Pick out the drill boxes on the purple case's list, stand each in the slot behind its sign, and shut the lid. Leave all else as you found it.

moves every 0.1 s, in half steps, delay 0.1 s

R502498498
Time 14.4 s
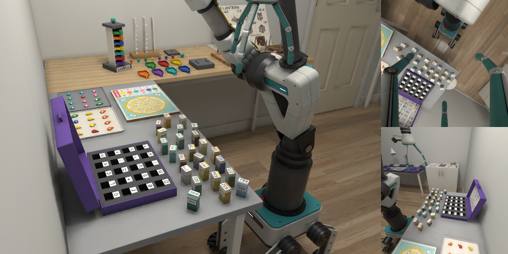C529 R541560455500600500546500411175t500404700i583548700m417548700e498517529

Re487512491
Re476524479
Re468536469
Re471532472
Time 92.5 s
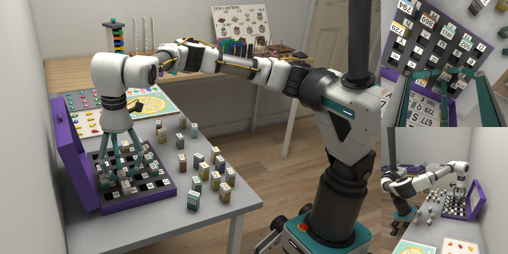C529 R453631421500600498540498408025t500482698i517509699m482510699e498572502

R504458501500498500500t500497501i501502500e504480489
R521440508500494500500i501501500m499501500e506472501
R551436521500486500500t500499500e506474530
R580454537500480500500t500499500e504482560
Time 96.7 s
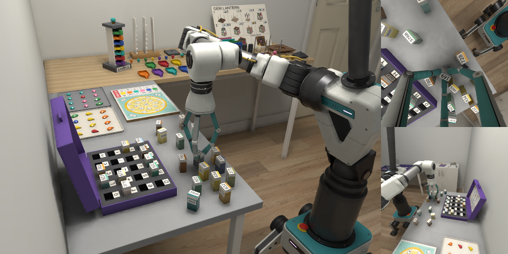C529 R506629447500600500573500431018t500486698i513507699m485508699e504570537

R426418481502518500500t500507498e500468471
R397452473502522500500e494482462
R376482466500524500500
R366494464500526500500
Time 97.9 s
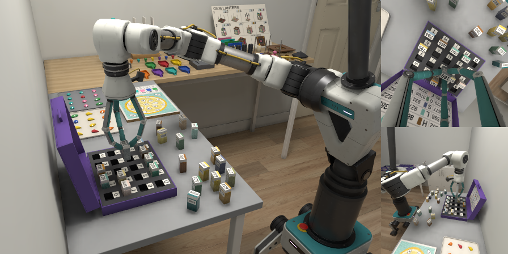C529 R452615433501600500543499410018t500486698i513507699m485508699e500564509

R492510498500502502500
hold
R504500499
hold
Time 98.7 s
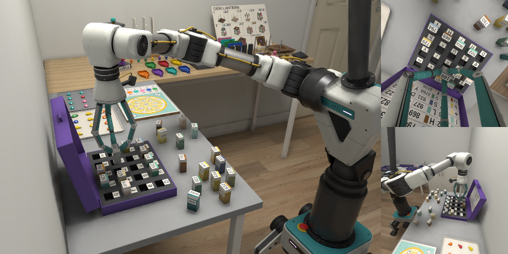C529 R448617432500600500540500408018t500486698i513507699m485508699e500565506

R502546502
R502546502
R504540499
R504536499
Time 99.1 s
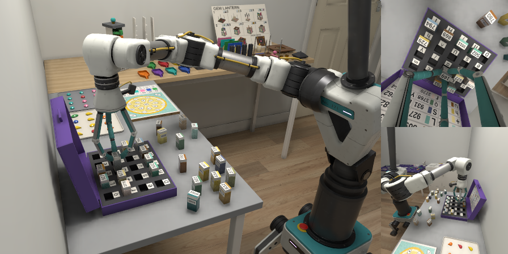C529 R448624432502600497540496408018t500486698i513508699m485508699e499569509

R502534500e498516502
R502530500
R504518499
hold
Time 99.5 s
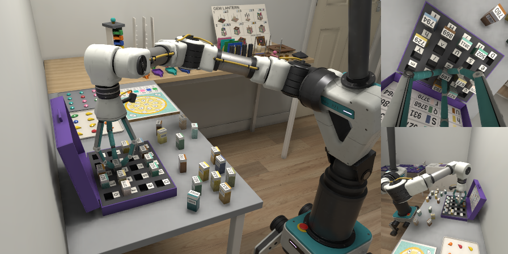C529 R448630432502600497540496408018t500486698i513508699m485508699e498572510

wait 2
Rt500505499i489496497m511496497
Rt500502500i496499499m504499499
Rt500499500i501500500m499500500
Ri501501500m499501500
Rt500498500i501501500m499501500
Rt500498500i502501500m498501500
Rt500497500i502501500m498501500
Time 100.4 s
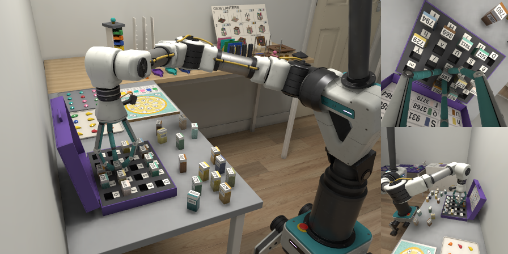C529 R448631432502600497540496408022t500485698i515509699m483509699e498572510

Ri502501500m499501500
R502492500t500497500i502501500
R504470501t500497501
R510446500
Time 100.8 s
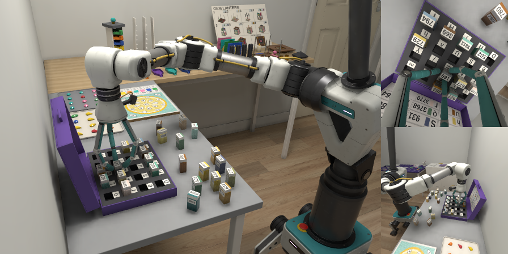C529 R448631432502600497540496408028t500480699i518510699m482510699e498572510

R541436500502496502500
R577444502502494502500
R609466504502492502500e506486548
R627486506502492500500e508488553
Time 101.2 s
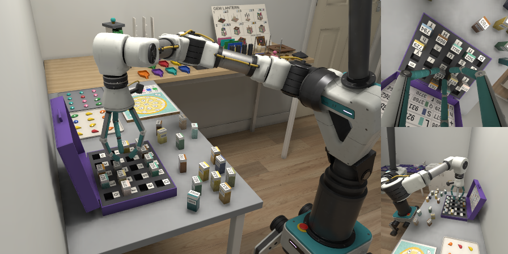C529 R455622432501600497542497409029t500479699i518510699m482510699e499569512

R633496507e508494553
R638502506502494498500t500499500e507496544
R635502507502494498500e507496536
R638502506502492498500e507494528
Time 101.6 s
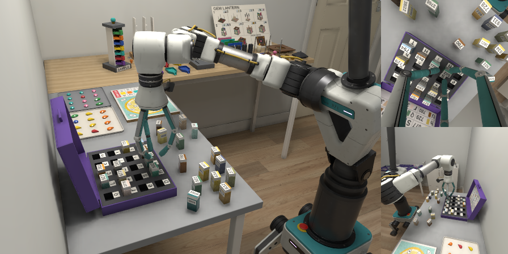C529 R476622433500600498545498411030t500478699i518510699m482510699e500567521

R636502505502492500500e506494522
R634502505502492500500e505492515
R622502505502492500500e504492511
R603502505502494498500e504490503
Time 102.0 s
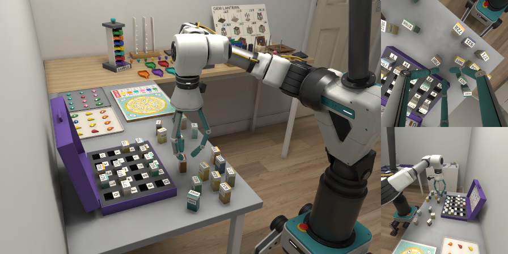C529 R499622434499600499549500413030t500478699i518511699m482510699e502565525

R569508502e499502504
R535514501e498508500
hold
hold
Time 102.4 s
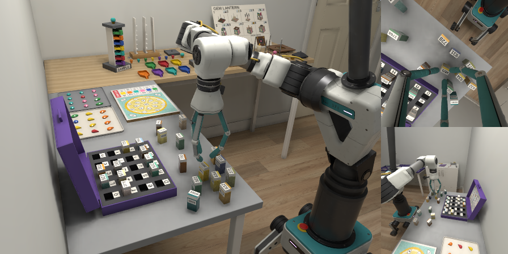C529 R509624435500600500551500414030t500478699i518510699m482510699e502563525

R502500498
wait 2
R502520498
R502538498
R502548500
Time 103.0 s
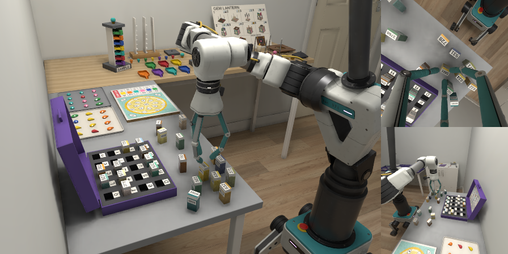C529 R509625435500600500551500414030t500478699i518511699m482510699e502564525

R502538500t500503500i498499500m502499500
R502522500t500505500i496498500m504498500
R502510498t500505500i496498500
Rt500504500i496498500m504498500
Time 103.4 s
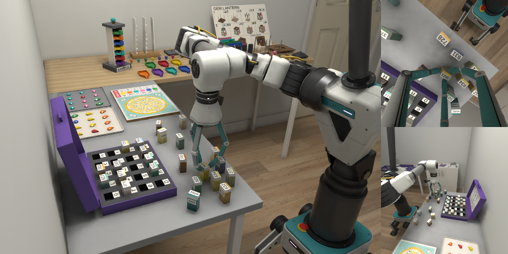C529 R509632435500600500551500414025t500481699i516509699m484509699e501568526

Rt500502499i496498499m503498499
Rt500505498i491495497m508496497
R502492498t500509497i486493495m513493495
R504468499
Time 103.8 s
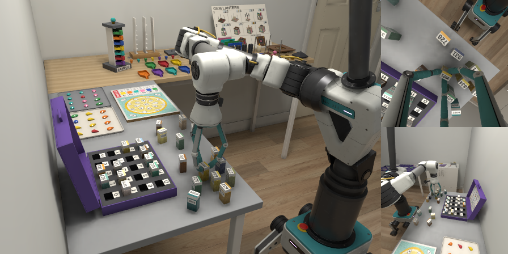C529 R509633435500600500551500414019t500485699i515507699m486507699e501568525

R500438500i487494495
R490408500e512458500
R471398500500502500500
R436416501500504500500
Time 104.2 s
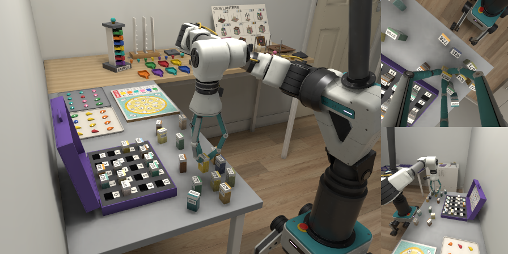C529 R508623435500600500551500414017t500486698i514507699m486507699e502565525

R405448503500506500500
R382478506500506500500
R372492506502506500500e493516493
R370496506502506502500e493516486
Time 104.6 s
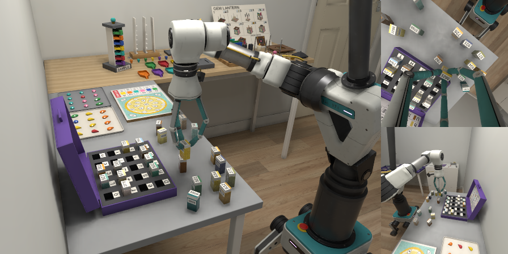C529 R492615435501600500549499413017t500486698i514507699m486507699e503562525

R371498504502506502500m513495495e492514478
R371498504500506502500e492514472
R370500506500506502500e491512463
R370498506500506502500e491512453
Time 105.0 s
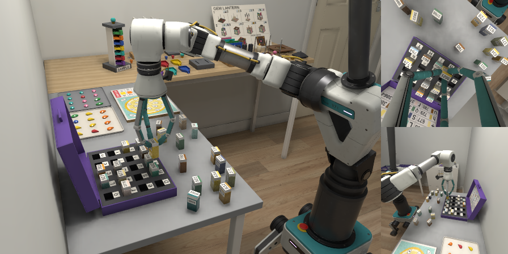C529 R470615436501600500546499411017t500486698i514507699m486507698e501564521

R373498504502506502500e492510439
R373498504502506502500e494510429
R374498505501506504500e495506417
R387500505499506504500e497504414
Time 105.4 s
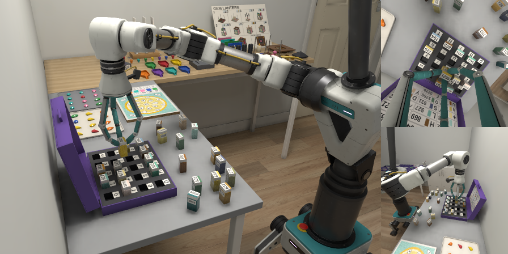C529 R448615437501600500543500409017t500486698i514507699m486507698e500565512

R403500503
R438504502
R471510500
hold
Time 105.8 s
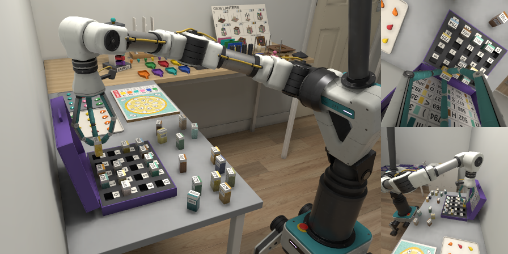C529 R433615438501600500540499409017t500486698i514507699m486507698e500565499

R502506500
hold
hold
hold
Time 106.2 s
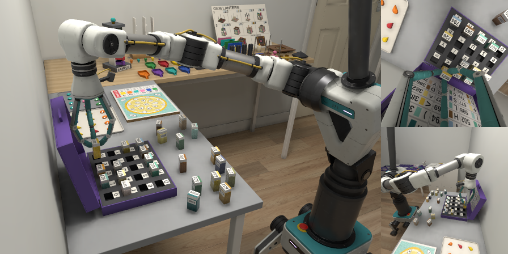C529 R432617438500600500541500409017t500486698i514507699m486507698e500566499

Ri487495495m513496496
hold
hold
R506496499
hold
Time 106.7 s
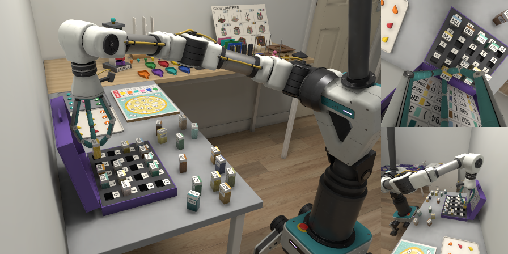C529 R432617438500600500541500409017t500487698i514508699m486508699e500566499

hold
hold
R504514501500502498500
R502532502498504498500
R502546502
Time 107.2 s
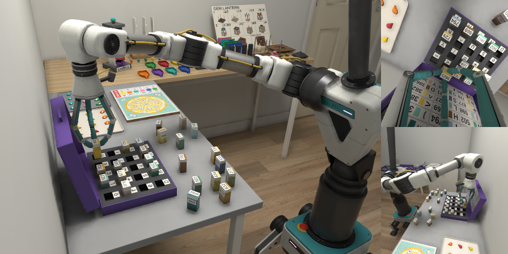C529 R432617438500600500540500409017t500487698i514508699m486508699e500566499

R502546502
R504542501500500500500
R504538499
R504534499t500506498i485495495
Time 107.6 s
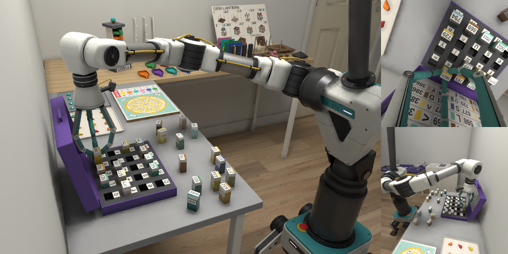C529 R432625439501600499539499408017t500487698i514508699m486508699e499571501

R504528499
R504518501
hold
hold
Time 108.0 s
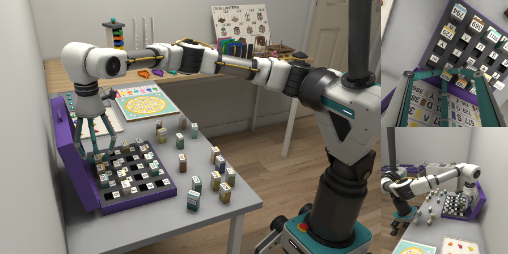C529 R432631438501600499539499408017t500487698i514508699m486508699e498573503

hold
Rt500504499i489496497m510496497
Rt500501499i496499499m503499499
Rt500499500i501500500m499500500
Rt500499500i501501500m499501500
Rt500498500i501501500m499501500
Rt500497500i502501500m498501500
Ri502501500m498501500
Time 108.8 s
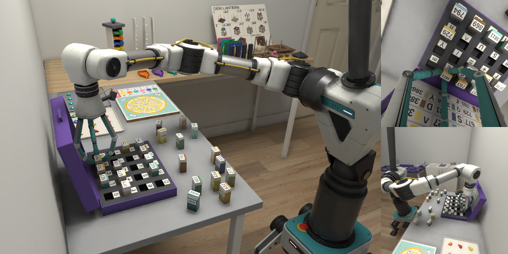C529 R432631439501600499539499408022t500485698i516509699m484509699e498574503

Rt500497500m499501500
R504492499t500497501i501501500m499501500
R504468501t500497501e503484484
R511442504500502500500
R539432526500506500500
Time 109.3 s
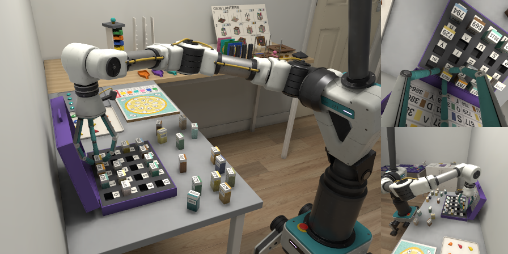C529 R432630439501600499539499408029t500480699i518511699m482510699e498573503

R571444551500510502500t500499500
R595468575500512500500e510496633
R609486584500512500500e516500640
R613496584500512498500
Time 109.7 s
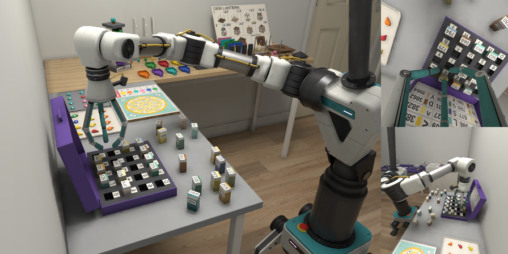C529 R441621445500600499535499406030t500478699i518511699m482510699e499569515

R617500585500512498500
R617502585500512498500
R617502585502512498500e540516614
R617502585502512498500e545516609
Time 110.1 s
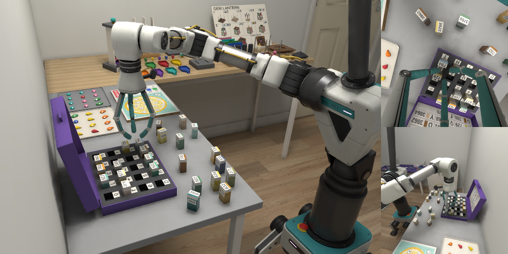C529 R459621459500600499528499404030t500478699i518511699m482510699e504570538

R615500585502512498500e550514604
R615500585500512498500e555518601
R615500585500514498500
R615502585500514498500
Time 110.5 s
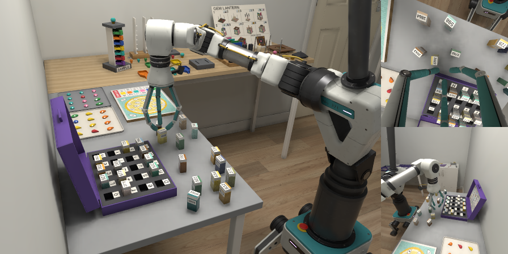C529 R478622474499600500522500402030t500478699i518511699m482510699e512572557

R613502584500512498500
R603500576500510498500
R589502565502508498500
R559508541502506498500
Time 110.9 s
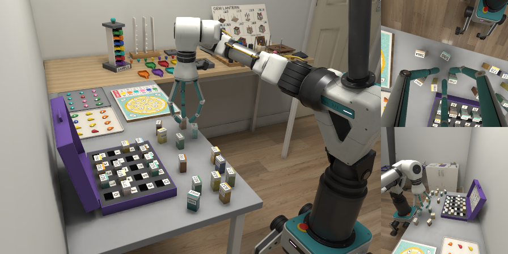C529 R497622488499600499514499401030t500478699i518511699m482510699e523577572

R531512519
R511510504
hold
hold
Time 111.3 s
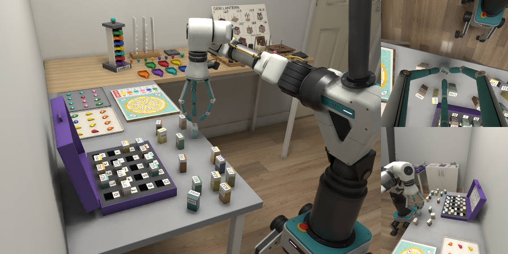C529 R504624493500600500512500401030t500478699i518511699m482510699e528580577

hold
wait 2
R500498498
hold
hold
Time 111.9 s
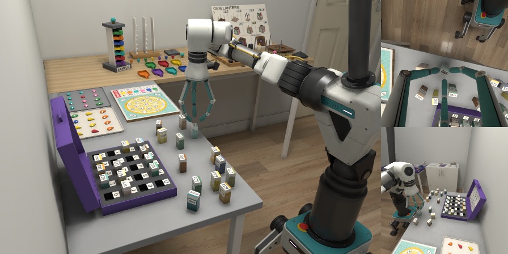C529 R504625493500600500512500401030t500478699i518511699m482510699e528580577

hold
hold
R502518500
R502538500
R502546500
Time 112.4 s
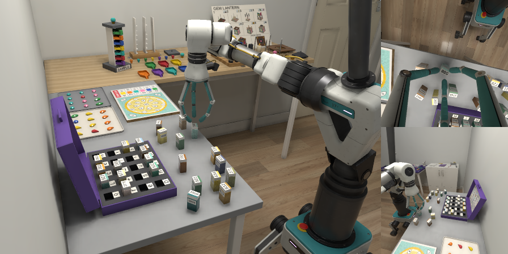C529 R504626493500600500512500401030t500478699i518511699m482510699e528580577

R502538500t500502500i498499500m501499500
R502522498t500504500i496498500m503498500
Rt500504500i496498500
R502502500t500504500i496498500m503498500
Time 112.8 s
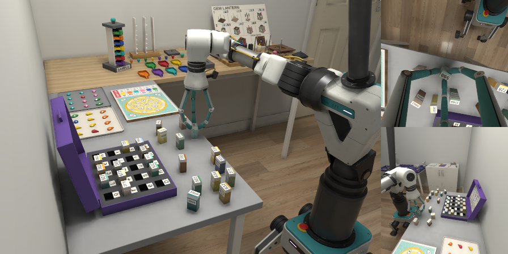C529 R504633493500600500512500401024t500481699i516509699m484509699e529582578

Rt500503500i500499500m504498500
Rt500502499i495497498m505498499
R502492498t500506498i490494496m509495497
R504466499t500509497i485493495m513493495
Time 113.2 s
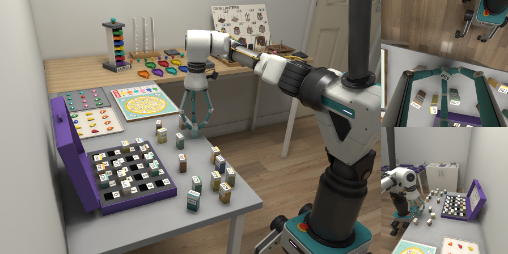C529 R504633493500600500512500401020t500484699i515508699m485508699e529583578

R501436496
R490408488500498500500i487494495
R476396477500494500500
R450418453500490500500
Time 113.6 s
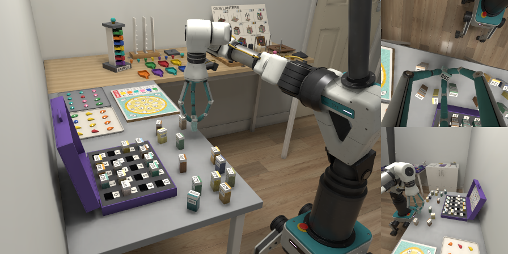C529 R502621492500600500513500401018t500486698i513507699m485507699e526579575

R426448434500488500500m513495495e447452432
R409478418500486500500
R399490414500486500500
R399496414500486502500
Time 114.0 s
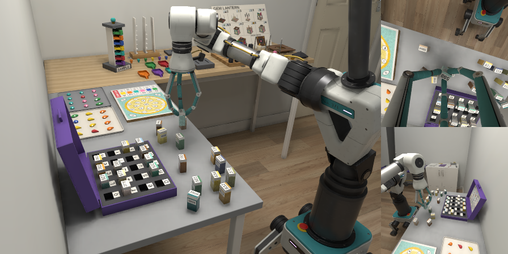C529 R490614482501600500519500402018t500486698i513507699m485507699e519573566

R400500412500486502500e447486410
R400500412500486502500e450486404
R400498412500486502500e455488401
R400498412499486504500e458490395
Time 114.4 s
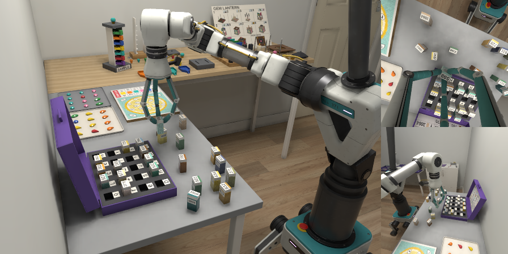C529 R473614468501600500527500404018t500486698i513507699m485507699e510569550

R400498412499486504500e462490388
R402498412499486504500
R401498414500486502500
R410500422500488502500
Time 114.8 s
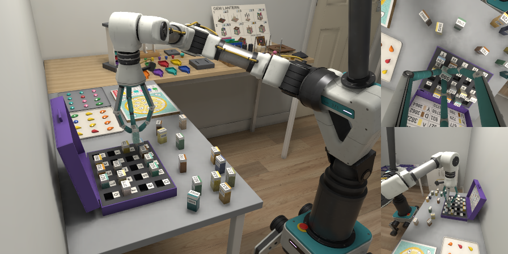C529 R453615451501600500536500407018t500486698i513507699m485507699e501567526

R425498436500490502500
R454504458
R478510479
R495510493
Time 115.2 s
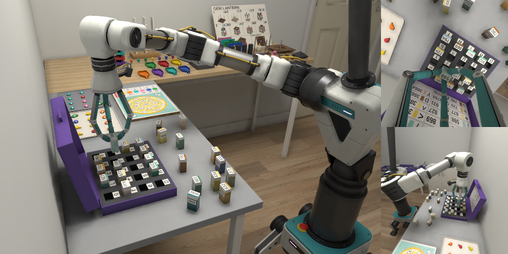C529 R443616443501600500540500408018t500486698i513507699m485507699e500567513

hold
R504500501500500502500
hold
Ri487495496m514495496
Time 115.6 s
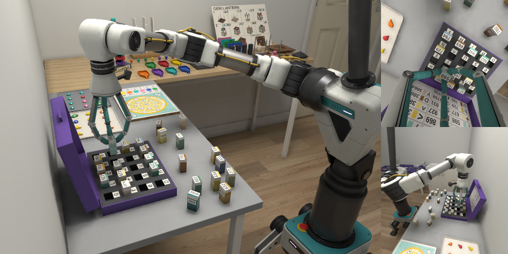C529 R443617443500600500540500408018t500486698i513507699m485507699e499567512

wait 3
R504496499
hold
hold
R504514501496498499500
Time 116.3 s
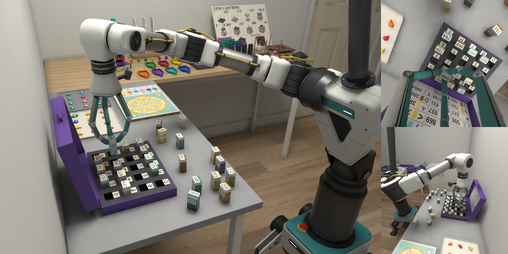C529 R443617443500600500540500408018t500486698i514508699m486508699e499568513

R504532501494496499500e495520513
R502546502e495524515
R502546500e496524511
R504542499e495522505
